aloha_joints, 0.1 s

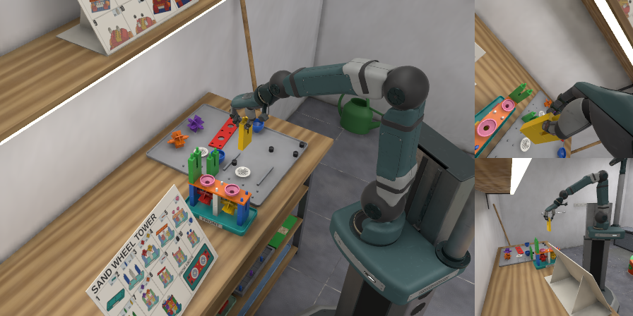R joints 71 -2 120 19 -12, 226 -455 380, -9 -13 -99, 48 -87 7, 13, tips 15 33 124, 21 60 125, 4 61 125. Torso joints 674. Base. Camera 874 611 1332, -38 -65 -66, -87 49 3
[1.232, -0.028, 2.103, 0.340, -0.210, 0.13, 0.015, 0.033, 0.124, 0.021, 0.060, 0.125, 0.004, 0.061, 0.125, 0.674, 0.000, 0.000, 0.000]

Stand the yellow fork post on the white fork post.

[1.238, -0.030, 2.105, 0.340, -0.214, 0.00, 0.017, 0.052, 0.118, 0.020, 0.046, 0.120, 0.004, 0.055, 0.123, 0.674, 0.037, 0.001, 0.043]
